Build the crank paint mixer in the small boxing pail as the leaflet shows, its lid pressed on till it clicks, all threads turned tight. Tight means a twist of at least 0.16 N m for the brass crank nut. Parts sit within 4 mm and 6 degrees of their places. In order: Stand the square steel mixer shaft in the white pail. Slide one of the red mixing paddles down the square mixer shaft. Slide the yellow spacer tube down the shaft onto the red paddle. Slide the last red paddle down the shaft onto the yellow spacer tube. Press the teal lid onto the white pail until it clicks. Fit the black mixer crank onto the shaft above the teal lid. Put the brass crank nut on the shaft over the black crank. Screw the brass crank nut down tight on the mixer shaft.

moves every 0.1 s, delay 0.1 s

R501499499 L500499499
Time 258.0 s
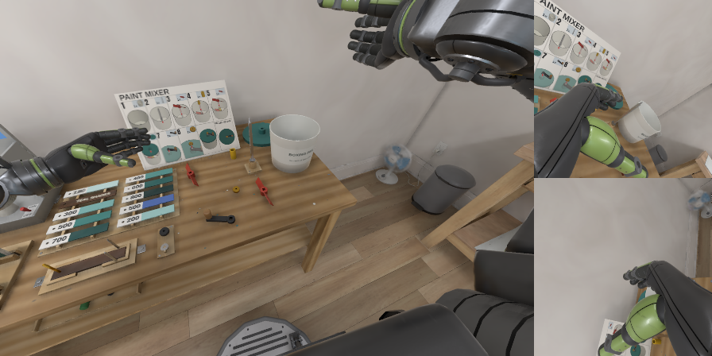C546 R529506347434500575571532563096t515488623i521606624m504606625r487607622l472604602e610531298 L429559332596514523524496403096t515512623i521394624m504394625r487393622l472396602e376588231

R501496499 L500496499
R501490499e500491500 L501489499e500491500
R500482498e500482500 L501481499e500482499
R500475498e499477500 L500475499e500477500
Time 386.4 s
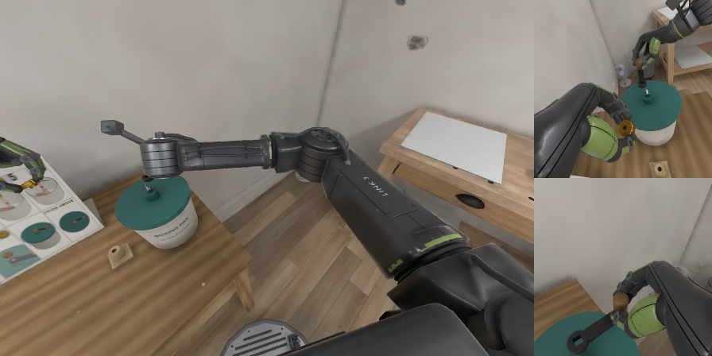C546 R428586351445580524523486596014t516533623i525562625m507563624r490543556l478542551e526557323 L374569315539592490447513416021t515470624i524435625m507434625r490457556l478458551e369545235

R499498495
R500498495500499500500
R500499494500499499500
R500501495500499499500
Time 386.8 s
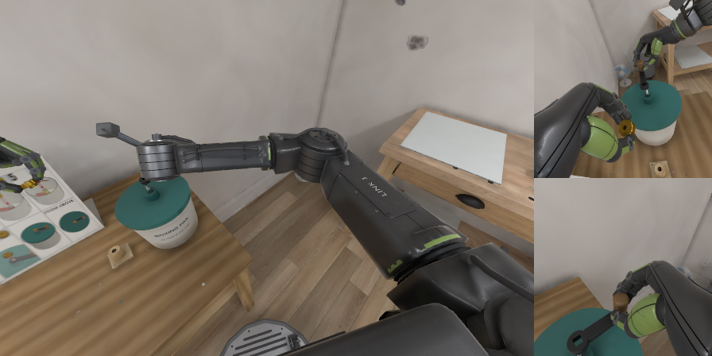C546 R427586349445580523520486597014t516533623i525562625m507563624r490543556l478542551e526557322 L374569315539592490447513416021t515470624i524435625m507434625r490457556l478458551e369545235

R500502497500499500500
R500504498
R501504499 Lt502491498i500503500m499506498
R502504499
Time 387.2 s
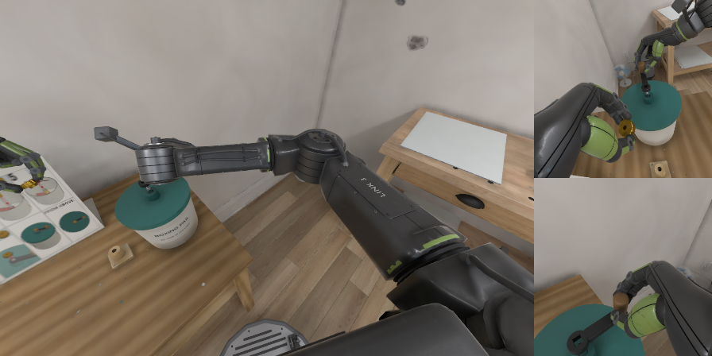C546 R427587348445581522519486597014t516533623i525562625m507563624r490543556l478542551e525558322 L374569315539592490447513416021t515470624i524435625m507434625r490457556l478458551e369545235

R502504499
R502505499
R501505499
R501504499
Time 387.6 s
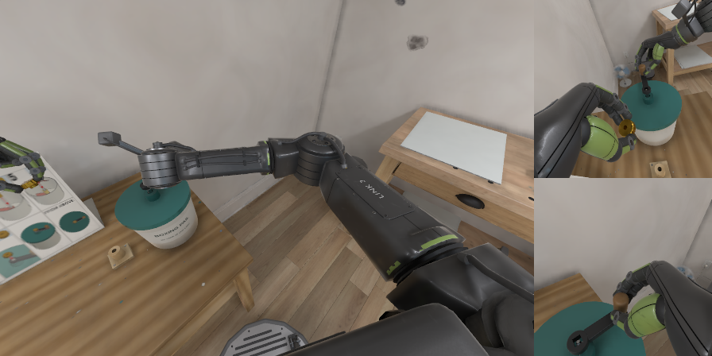C546 R427590348445581522519486597014t516533623i525562625m507563624r490543556l478542551e525560322 L374569315539592490447513416021t517470624i524434626m506435625r490457556l478458551e369545235

R501504499
R502504499
R502504499
R502504499 Lt499491498i499504499
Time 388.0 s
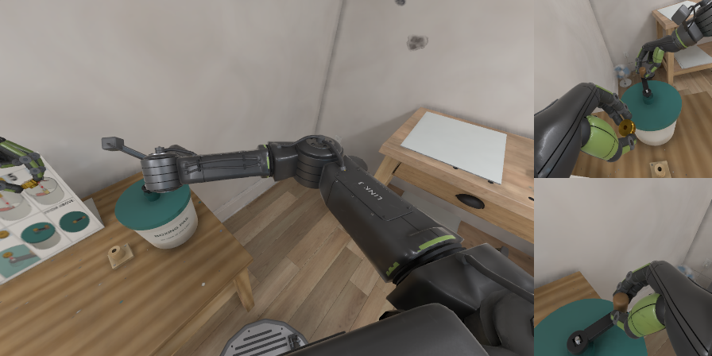C546 R427593348445581522519486597014t516533623i525562625m507563624r490543556l478542551e526561322 L374569315539592490447513416021t517470624i524434626m506435625r490457556l478458551e369545235

R502504500
R502504500
R501502499e498498499
hold
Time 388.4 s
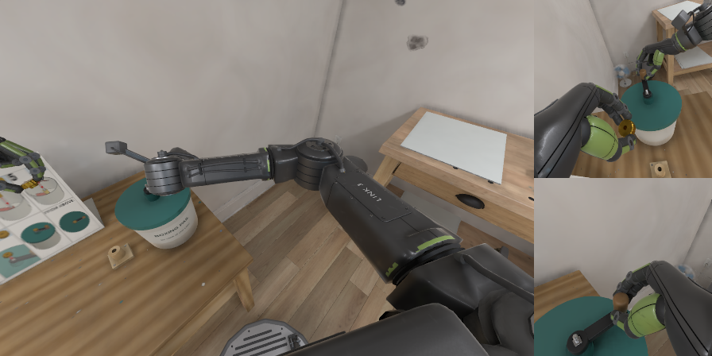C546 R427595348445581522519486597014t516534623i525562625m507563624r490543556l478542551e526562322 L374569315539592490447513416021t516470624i524435626m506434625r490457556l478458551e369545235

Rt504528487i496482492
hold
hold
Rt504530487
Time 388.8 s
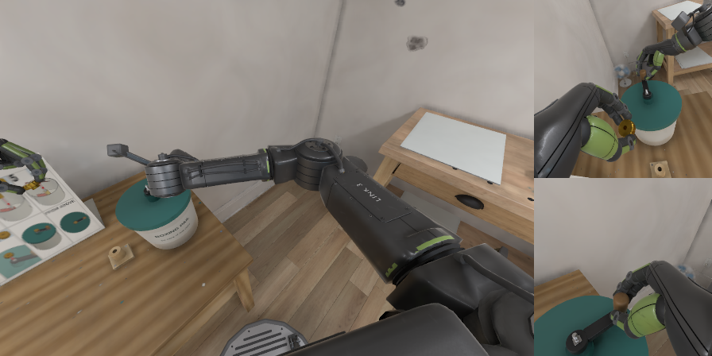C546 R427596348445581522519486597014t516533623i525562624m507563624r490543556l478542551e526562322 L374570315539592490447513416021t516470624i524435626m506434625r490457556l478458551e369545235

R502498499
R502497499
hold
hold
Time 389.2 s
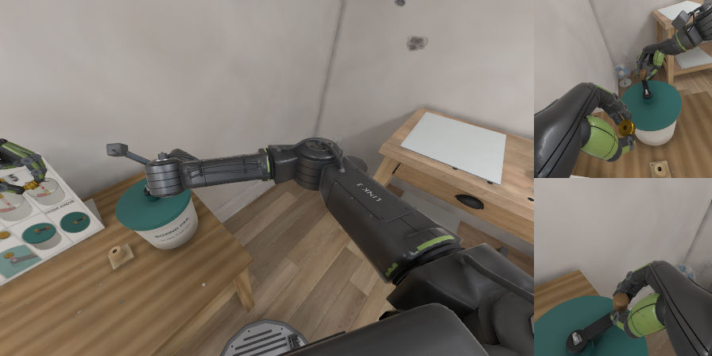C546 R427596348445581522519486597014t516533624i525561624m507563624r490543556l478542551e526562322 L374570315539592490447513416021t516470624i524435626m506434625r490457556l478458551e369545235

Rt504529487i496483493
Rt502515495i498492497m499493497
Rt500499500i500501500m500501500
Rt500498500i500502500m500502500
Rt500496500i500504500m501504500
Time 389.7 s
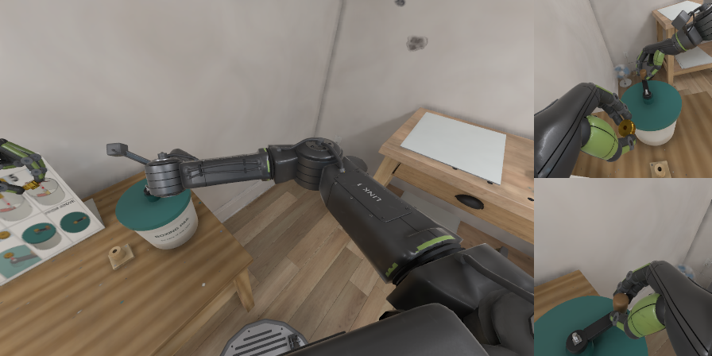C546 R427595348445581522519486597018t516531624i525563625m506564624r490543556l478542551e526562322 L374570315539592490447513416021t516470624i524435626m506434625r490457556l478458551e369545235

Rt500491500i500508500m500508500r500498502l500499502
R502499499t499491500i499509500m500509500r500499504
Rt499494501i499505501m500506501r500498507l501498506
Rm500502501l501499503
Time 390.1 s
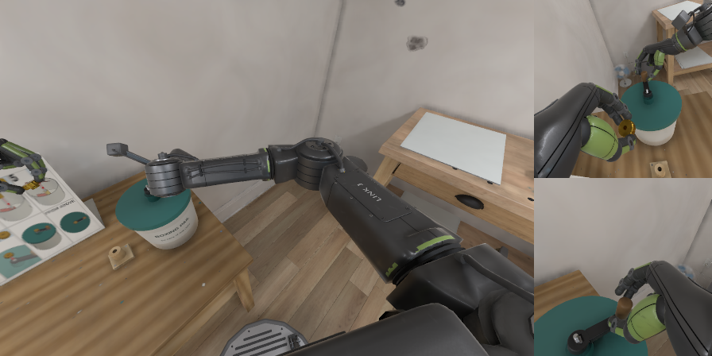C546 R427596348445581522519486597036t516522624i524572625m507573625r490541560l478541554e526562322 L374570315539592490447513416021t516470624i524435626m506434625r490457556l478458551e369545235

R502496500500497502500t499498501i500501501r500500504l501498504
R502492500500492505500t500499500i500501500r500500502l501499503
R503492501500487508500r500500502
R505495502500483510500r500500502
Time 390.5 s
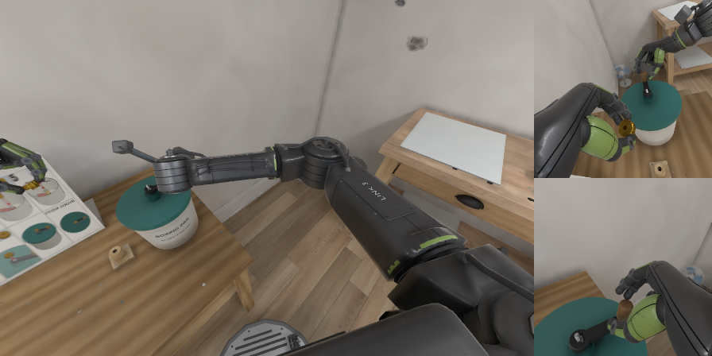C546 R427593348438577516509487599038t515521625i524573626m507573625r490541564l479539558e532563324 L374570315539592490447513416021t516470624i524435626m506434625r490457556l478458551e369545235

R506496503499481511500t500499500i500501500m500501500r500500502l500500501 Lt499491497m500505499
R505498503498480512500l500500501e533507504
R504499502497480512500r500499501
R505500502497482511500
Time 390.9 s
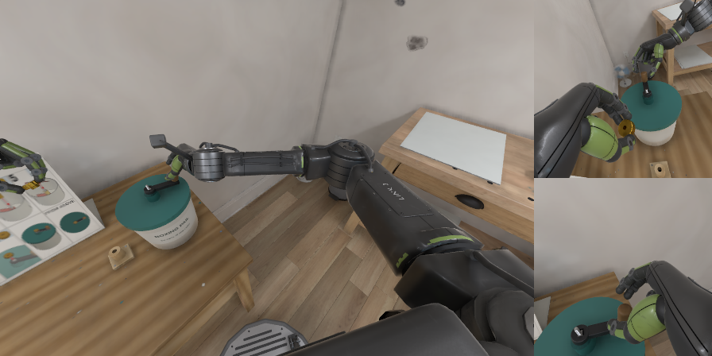C546 R428592349424565493482489598039t515520625i524574625m507574625r490541566l479539559e546566326 L374570315539592490447513416021t514470624i524435626m506434626r490457556l478458551e369545234

R504499502497485509500
R503499501498489506500
R503498500499494504500
hold
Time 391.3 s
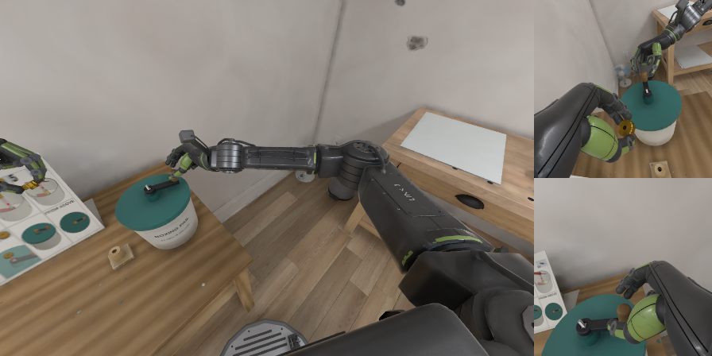C546 R429592349421557478467490594039t515520625i524574625m507574625r490540566l479539559e551567326 L374570315539592490447513416021t514470624i524435626m506434626r490457556l478458551e369545234

hold
R501500498t500501500i500499500m500499500
R501504497500502500500
R502508496500504500500t500502500
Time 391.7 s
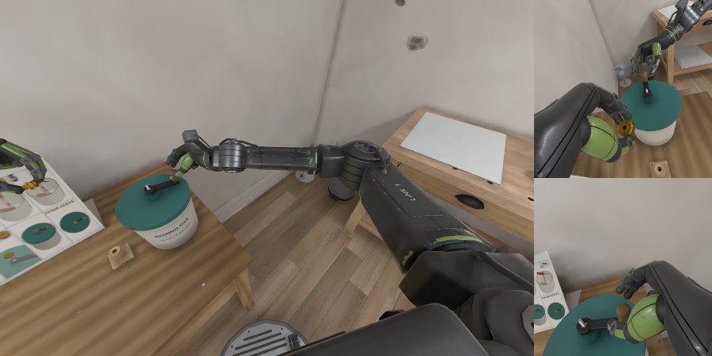C546 R429593349420557479468490594038t515520625i524573625m507573625r490540566l479539559e552568326 L374570315539592490447513416021t514470624i524435626m506434626r490457556l478458551e369545234

R503510496500504500500t500506499i499497500m500497500r500500499l500500499
R503509496500503500500t500501500i500499500m500499500r500501500l500501500 Lt501491498i499504499m500507497
R502505497500502500500i500499500m500499500r500501500l500500501
Rr500500501l500500501
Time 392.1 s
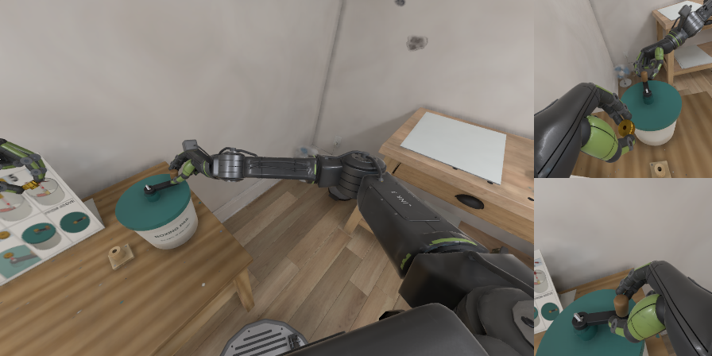C546 R429597348419557482472490596034t515523624i524571625m507572625r490541566l479539559e552574324 L374570315539592490447513416021t515470624i524435626m506434625r490457556l478458551e369545234

hold
Rt500506500i500494500m500494500
Rt500513500i500488500m500488500
Ri500488500m500488500r500500499
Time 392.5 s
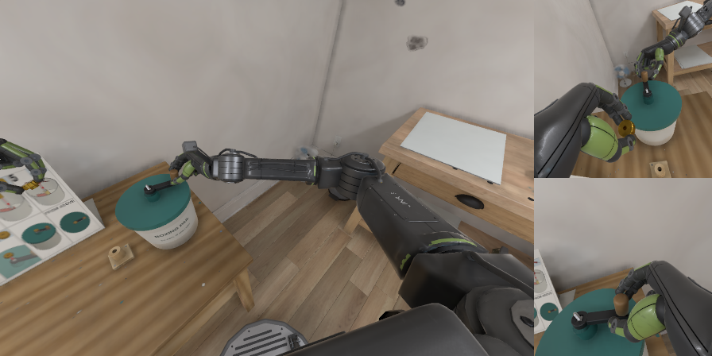C546 R429597348419557482472490596024t515527625i524566626m507566626r490540567l478539560e552574324 L374570315539592490447513416021t515470624i523435626m506435625r490457556l478458551e369545234

Rt501511497i499495498m499495498l501500499
Rt502522491i498492496m499491495r500500497l501500497
Rt503529487i498489495m499488493r500500497
Rt503526489r500500497l501500497
